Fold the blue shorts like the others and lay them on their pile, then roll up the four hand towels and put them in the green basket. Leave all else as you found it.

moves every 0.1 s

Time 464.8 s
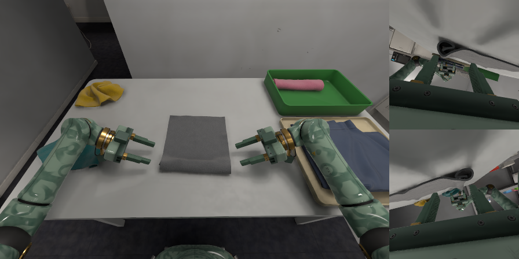C552 R541615310412547492503488401060e605600244 L467616311588547492503511599061e402600245 E500552

R500499499498502500500 L500499499498499500500
R500499499482510498500 L500499499482490501500
R500500500465519496497 L500499500465481503497
R500500500457523496500 L500499500457477503500e486489503
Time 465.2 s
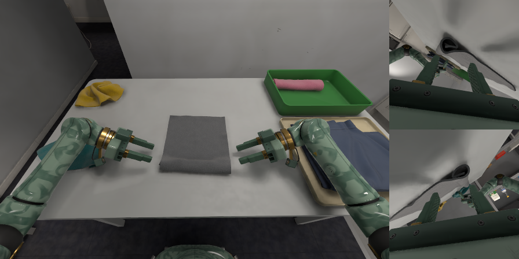C552 R541615310412548492484456412057e608598244 L467616311588548492484544589058e399598246 E500552

R500499500456524496497 L499500500456476503500
R501499499455524496500e513488503 L500499500456475503500
R501499500455525496500 L500499500455475504497
R500500500455525495500 L500500499455476504500
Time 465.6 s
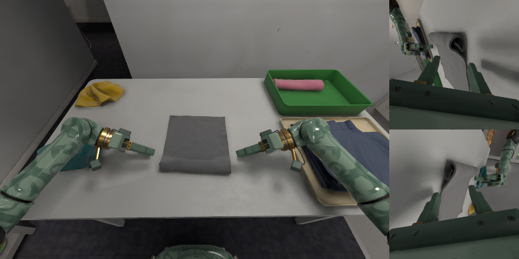C552 R541615310412547492457415469056e614593246 L468616311588547492457584532055e393593247 E500552

R500500499456524495500 L499500499456475503500e489489503
R501499499456524496500 L499499500456475503500
R500499499456524496500 L500499500456475503500
R500499500455524496500 L500499500455475503500
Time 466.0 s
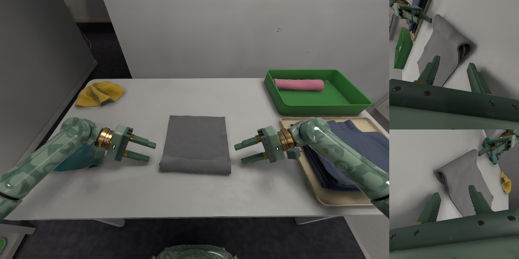C552 R540615310412548492454422543056e619586248 L467616311588547493454579458055e388587249 E500552

R500499500455524496500 L500499499455476503500
R501500500456524496500 L500499499456476504500
R501500500456524495500 L500500500456476504500
R501499499455525495500 L500500500456475503500
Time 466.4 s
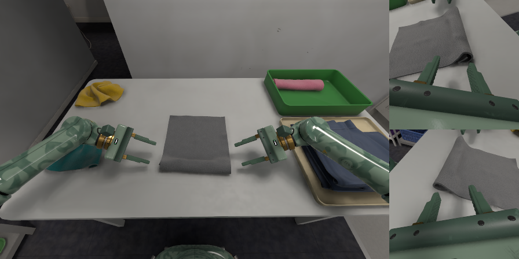C552 R541615310412548492476472593056e623580251 L468616311588548493476529407055e384581252 E500552

R500499499458523496500 L499499500458477503500
R500500499474514498500 L500499499474486502500
R500500500491505499500 L500499500491495501500
L500499499499499500500
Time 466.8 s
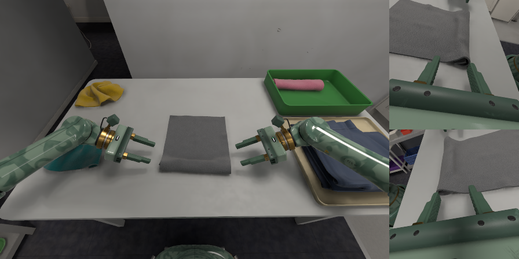C552 R541615310412547492493504600056e624577252 L467616311588548493493497400055e382578253 E500552

R500499500
R499499499e499504498 L501500499
R495499494501501501500 L506500496501499499500
R489499489501502502500 L511500492501499498500
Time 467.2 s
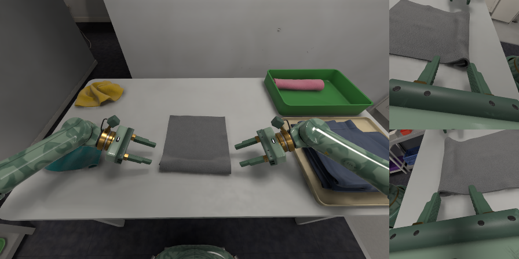C552 R539614308412547493494503600056e624578251 L469616309588547494494498400055e382578252 E500552

R484499484502503503500 L516499488501498497500
R481499482502504504500 L520499486501497496500e503509489
R482500485502504504500 L519501488501497496500
R485501490502504504500 L516503491501497496500
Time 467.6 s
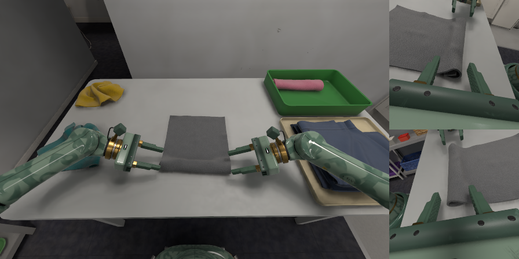C552 R532615302409542499499500600056e625580246 L477616305591542498498500400055e383582249 E500552

R488508494501503503500 L512510495501498497500
R491515497500501502500 L509515497501499498500
R494517499500500502500 L506516499500500499500
R496514500 L503514500500500499500
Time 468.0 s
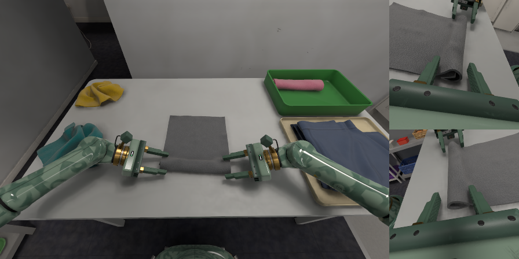C552 R528621301408539501501500600056e622585244 L480622304592539499499500400055e386586247 E500552

R499508500 L501508501
hold
L500500500
hold
R500500500500500500490 L500500499500500500492
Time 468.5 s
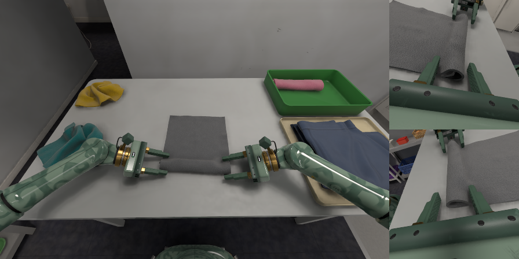C552 R528622301408539501501500600056e621586244 L480624304592539499499501400055e387588247 E500552

hold
R500501500500500500484 L500499500500500500490
hold
R500501499 L500500500500500500497
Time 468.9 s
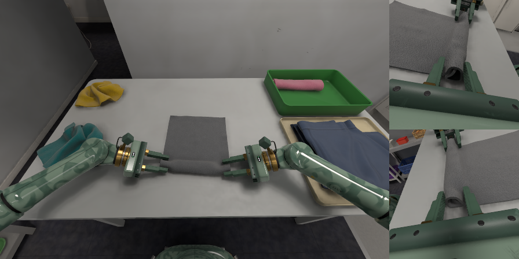C552 R528623301408539501501500600035e621586244 L480624304592539499499501400037e387588247 E500552

R500501499500500500490 L500500499500500500490
L500500499500500500490
R500500500500500500497
hold
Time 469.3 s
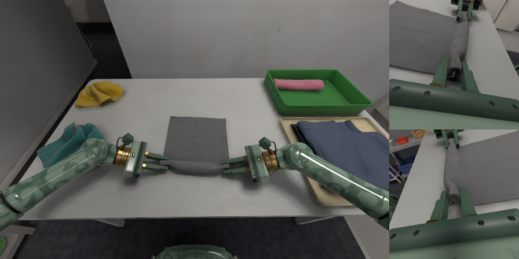C552 R528623301408539501501500600023e621586244 L480624304592539499499501400024e387588247 E500552

R500500500500500500490 L500499500500500500490
hold
hold
R500500499500500499493 L500500500500500500492
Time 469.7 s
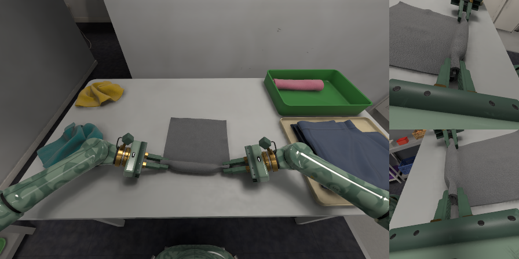C552 R528623301408538501501500600014e621586244 L481624304592539499499501400015e387588247 E500552

R500500499500500499493 L500500500500500500492
R500501500500500500495 L499500500500500500494
R500501500500500500495 L499500500500500500494
R500500499500500500495 L500500500500500500495
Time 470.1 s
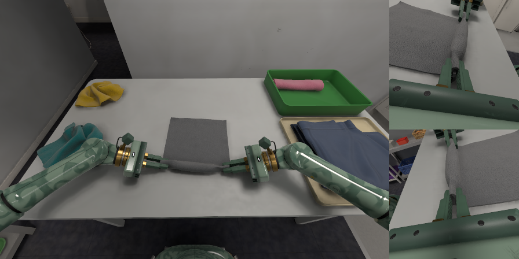C552 R528623301408539501501500600009e621586244 L480624304592539499499500400011e387588247 E500552

R500500499500500499495
R500501500500500499495
hold
hold
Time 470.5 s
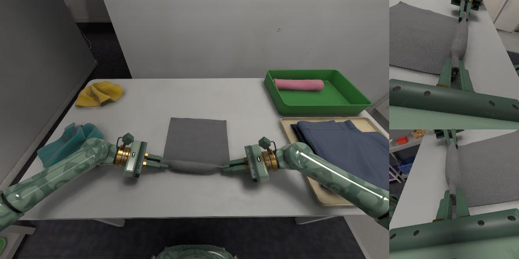C552 R528623301408539501501500600009e621586244 L481624304592539499499500400011e387588247 E500552

R501490503502499499500 L499489501501500501500
R502479507503499499500 L498479502503501501500
R502472510506499500500 L498472504507501501500
R502471512510498501500 L498471506510501500500
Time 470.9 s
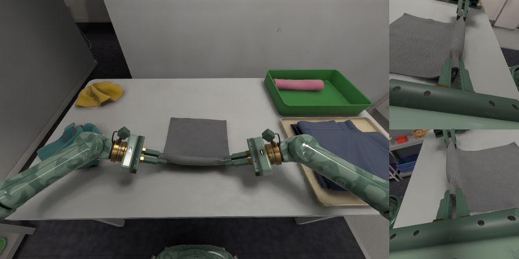C552 R528614304408539502499493600009e623583246 L480615305592540501498507400011e385584248 E500552

R502474512514498502500 L498474508513502498500
R501479511516498504500 L499480508515502495500
R501482510516498505500 L499483508516502494500
R501484509517498506500 L499485509517502495500
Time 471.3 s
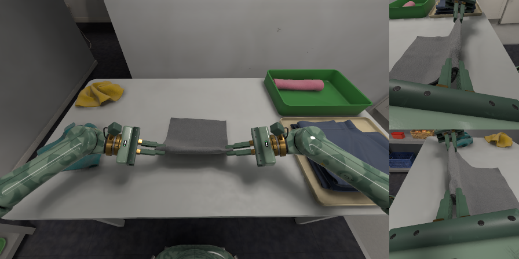C552 R529605309406533507497471596008e623583246 L480606309594533507497529404011e384584247 E500552

R501487508517498505500 L499487509517502495500
R500488507517499505500 L500488509516502495500
R500489507517498505500 L500489507516502495500
R500490506517498505500 L500489507517502495500
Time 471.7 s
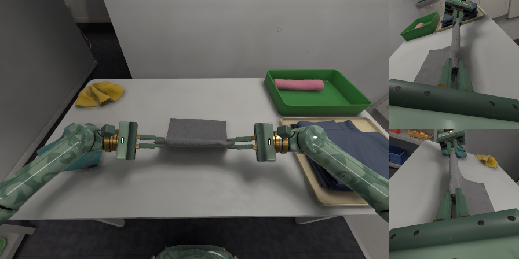C552 R529600312403523512498447585008e621586244 L479601313596524511497552415011e387587246 E500552

R500491506517498504500 L501490506517502496500
R500492506517499502500 L500491506517502498500
R500492505517499501500 L500492505517501499500
R500491505517499501500 L500493505517501499500
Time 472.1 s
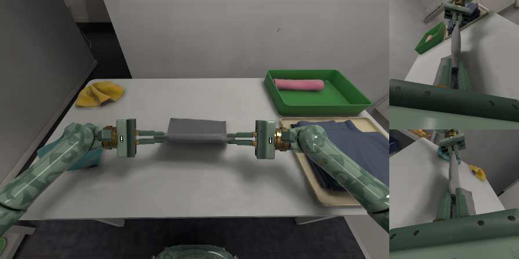C552 R529597315403517515498428569008e618590243 L480598315597517514497572431010e390591245 E500552

R500492505518499501500 L500492505517501499500
R500493505518499501500 L500492505517501499500e510511497
R500493504517500501500 L500493504517501499500
R500493504517500501500 L500493503517501499500
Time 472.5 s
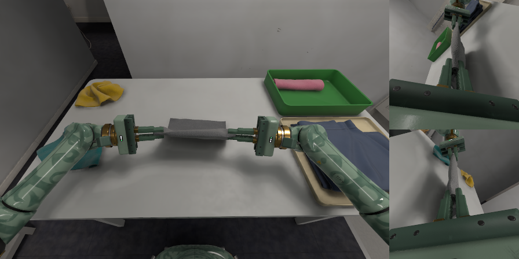C552 R529593317402511518499412548008e614594241 L480594317598512517498587452010e394595243 E500552

R500493504518499501500 L500493503518501499500
R500494504518499501500e487511498 L500494504518501499500
R500494503517499501500e487511498 L500495504517501499500
R500495503517499500500 L500495503517501499500
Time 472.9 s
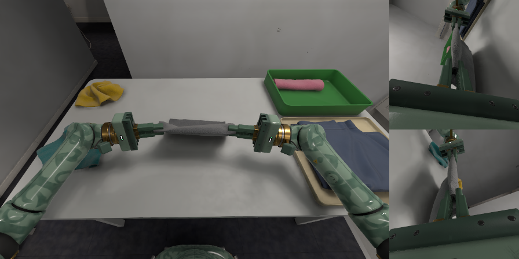C552 R529591319402505519499403524008e609598241 L480592319598506518499597476010e398599243 E500552

R500496503518499500500 L500496502517501499500
R500496502518499501500 L500496502517501499500
R499497502517499501500 L500497502517501499500
R500498502517500500500 L500498502517501499500
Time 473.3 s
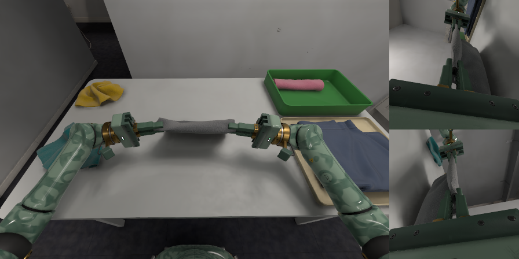C552 R529590320402500518500400498008e605601241 L480591320599500517500600502009e403602243 E500552

R500498502517500500500 L500498502517500500500
R500498501516500500500 L500498501516500500500
R500498501511500500500 L500498500510500500500
R500499500 L500499500504500500500
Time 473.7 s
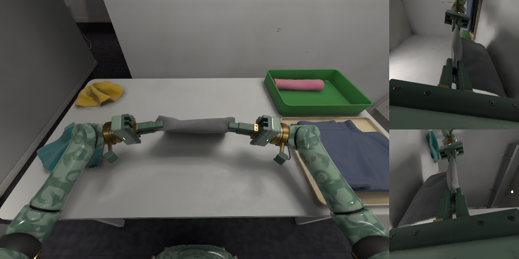C552 R529589320402497518500402479008e601604241 L480590321599496517500598520009e407604242 E500552

hold
hold
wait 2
R500499500507500500500 L500499500507500500500
R500498501515500500500 L500499500515500500500
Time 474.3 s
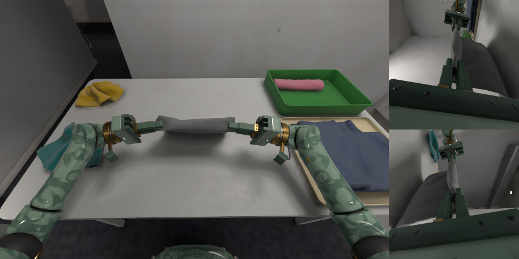C552 R529589320402496518499403475008e600604241 L480590321599496517500597524009e407605243 E500552

R500498501518500500500 L500499501518500500500
R500498501518500500500 L500498501518500500500
R500499501517500500500 L500498501517500500500
R500499501517500500500 L500498501517500500500
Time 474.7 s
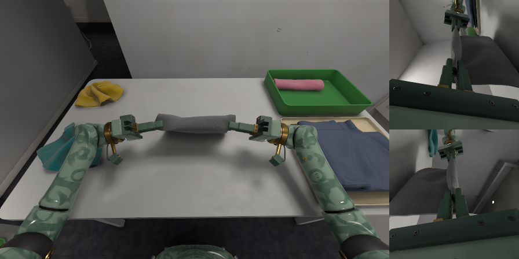C552 R529589321402492516499413451007e595606241 L480590321598491515500587549009e412607243 E500552

R500498501518500500500 L500499501517501500500e513504503
R500499500518500499500 L500499500518501500500
R499499500518500499500 L500499500518500500500
R500499500518500500500e487504504 L500499500517500500500
